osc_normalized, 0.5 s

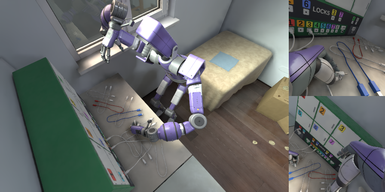R 391 -154 489, 0 0 -100, 100 0 0, 96, tips 15 -12 123, 21 106 124, 4 106 125, -13 107 122. L 514 35 14, -45 -62 -65, -81 58 1, 0, tips 15 -38 124, 16 -58 125, 6 -44 68, -10 -40 60. Base. Camera 717 407 1006, -36 -41 -84, -66 75 -7

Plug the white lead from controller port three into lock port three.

[0.000, 0.000, 0.000, 0.000, 0.000, 0.000, -1.00, 0.000, 0.000, 0.000, 0.000, 0.000, 0.000, 0.000, 0.000, 0.000, 0.000, 0.000, 0.000, 0.089, 0.068, 0.160, 0.034, 0.039, 0.155, 1.00, 0.000, 0.000, 0.000, 0.000, 0.000, 0.000, 0.000, -0.001, -0.019, 0.000, -0.006, -0.010, 0.000, 0.000, 0.000]
